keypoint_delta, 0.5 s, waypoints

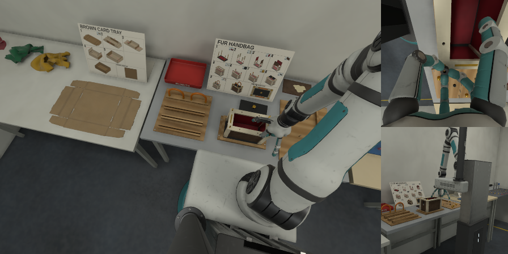R 384 798 301, 0 100 0, 93 0 37, 13, tips 0 -14 132, 94 -30 142, 9 12 132, -8 12 132, -95 -31 142. Base. Camera 938, 0 92 39, 100 0 0

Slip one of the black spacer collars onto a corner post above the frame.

R500510500513500504488500494t500503498i500500500m498498498r502497498l500500500
